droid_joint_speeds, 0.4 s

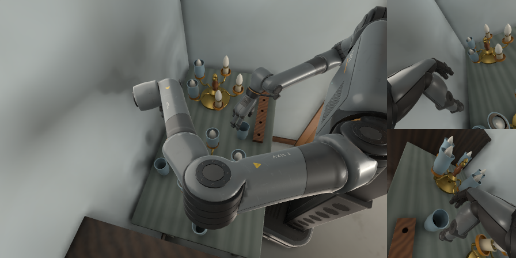R joints -2 43 -44 124 39 -56 -19, 370 -74 135, 0 -1 -100, 37 93 -1, 77, tips 17 0 124, 28 93 125, 6 93 125, -13 40 66. L joints 88 68 -94 102 102 -35 -4, 630 137 364, 0 0 -100, -62 78 0, 76, tips 16 0 124, 28 -93 125, 6 -93 125, -13 -40 67. Torso joints 850. Base. Camera 252 499 1018, 30 -42 -86, -89 -46 -8

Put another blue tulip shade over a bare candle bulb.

[-0.02, -0.04, -0.07, -0.08, -0.06, 0.08, -0.04, 0.20, 0.000, 0.000, 0.000, 0.000, 0.000, 0.000, 0.000, 0.000, 0.000, 0.000, 0.000, 0.000, 0.00, 0.01, 0.00, 0.01, 0.00, 0.00, 0.00, 0.21, 0.000, 0.000, 0.000, 0.000, 0.000, 0.000, 0.000, 0.000, 0.000, 0.000, 0.000, 0.000, 0.000, 0.000, 0.000, 0.000]
